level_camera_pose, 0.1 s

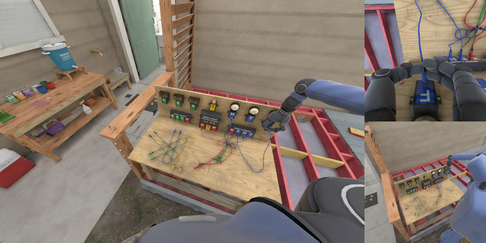R 629 685 574, 1 100 5, -91 -1 42, 1, tips 0 -15 158, 15 4 160, -15 14 161. Camera 912, 0 72 70, 100 1 0
R657671394501600505409499542001t500500500i500500500m500500500

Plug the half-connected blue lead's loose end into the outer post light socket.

R658671395501600505409499542000t500506497i500496497m500493496
